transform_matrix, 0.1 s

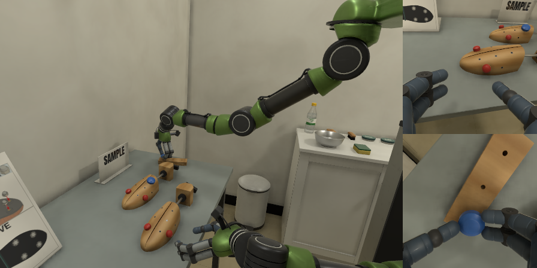R 674 -579 35, -1 2 -100, -56 83 2, 24, tips 0 -20 129, 12 21 130, -12 21 130. L 527 38 83, 78 -46 -42, -51 -86 -1, 59, tips 0 39 145, 12 -37 146, -12 -37 146. Base. Camera 527 564 543, -3 -95 -32, -100 1 5
right matrix: -0.831 -0.556 -0.011 0.674 -0.557 0.831 0.016 -0.579 0.001 0.019 -1.000 0.035; gripper: 0.024; thumb: 0.000 -0.020 0.129; index: 0.012 0.021 0.130; middle: -0.012 0.021 0.130
left matrix: 0.361 -0.506 0.783 0.527 -0.221 -0.862 -0.456 0.038 0.906 -0.009 -0.423 0.083; gripper: 0.059; thumb: 0.000 0.039 0.145; index: 0.012 -0.037 0.146; middle: -0.012 -0.037 0.146
base: 0.000 0.000 0.000

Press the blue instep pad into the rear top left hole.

right matrix: -0.831 -0.556 -0.012 0.673 -0.556 0.831 0.017 -0.579 0.000 0.021 -1.000 0.028; gripper: 0.009; thumb: 0.000 -0.017 0.128; index: 0.012 0.018 0.129; middle: -0.012 0.019 0.130
left matrix: 0.361 -0.506 0.783 0.527 -0.220 -0.862 -0.456 0.038 0.906 -0.008 -0.422 0.083
